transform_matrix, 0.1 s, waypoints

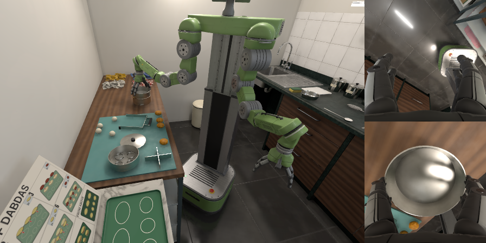R 72 -666 102, -1 -3 -100, -100 7 0, 126, tips 19 -83 143, 18 82 142, -18 83 141, -18 -83 142. L 343 453 83, 0 0 -100, 0 -100 0, 126, tips 18 74 147, 18 -74 147, -18 -74 147, -18 74 147. Base. Camera 1035 411 708, -70 -47 -54, -57 82 3
right matrix: -0.074 -0.997 -0.006 0.072 -0.997 0.074 -0.030 -0.666 0.031 0.004 -1.000 0.102; gripper: 0.126; thumb: 0.019 -0.083 0.143; index: 0.018 0.082 0.142; middle: -0.018 0.083 0.141; ring: -0.018 -0.083 0.142
left matrix: 1.000 0.000 -0.002 0.343 0.000 -1.000 0.001 0.453 -0.002 -0.001 -1.000 0.083; gripper: 0.126; thumb: 0.018 0.074 0.147; index: 0.018 -0.074 0.147; middle: -0.018 -0.074 0.147; ring: -0.018 0.074 0.147
base: 0.000 0.000 0.000

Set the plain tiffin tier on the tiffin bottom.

right matrix: -0.074 -0.997 -0.006 0.072 -0.997 0.074 -0.018 -0.666 0.018 0.004 -1.000 0.100; thumb: 0.018 -0.073 0.147; index: 0.018 0.069 0.147; middle: -0.018 0.069 0.147; ring: -0.018 -0.070 0.148
left matrix: 1.000 0.000 -0.002 0.343 0.000 -1.000 -0.001 0.453 -0.002 0.001 -1.000 0.083
